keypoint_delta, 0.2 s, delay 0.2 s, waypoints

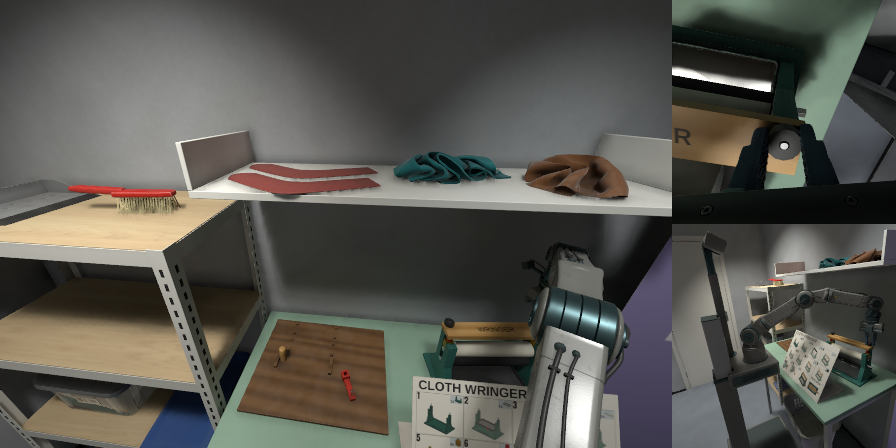R 606 575 545, 1 100 -1, 96 0 26, 26. Base. Camera 808, 0 42 91, 100 0 0

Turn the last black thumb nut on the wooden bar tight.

R499500501525500507475500493 B500500500
